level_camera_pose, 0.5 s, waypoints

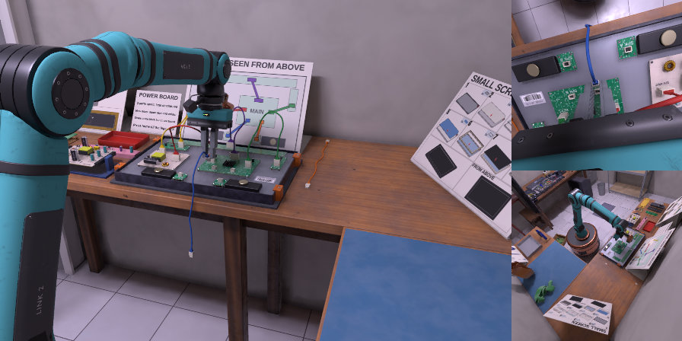R -129 459 1049, -7 98 -19, -95 0 31, 11. Base. Camera 1347, 0 44 90, 100 1 0
R468615512493598481405500531011 B500500500

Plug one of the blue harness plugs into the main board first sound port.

R470619516493598481405500531008
